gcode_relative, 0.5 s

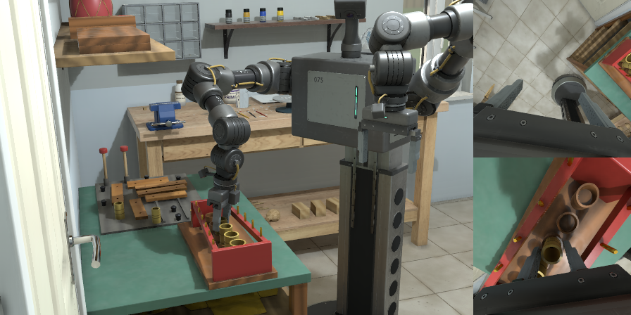R 536 -115 84, 4 -13 -99, -96 -29 0, 45. L 499 389 364, 0 0 -100, 0 -100 0, 110. Base. Camera 1559 967 740, -68 -67 -29, -70 72 -3

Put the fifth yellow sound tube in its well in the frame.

T1 G91 G1 X1.3 Y-5.9 Z37.1
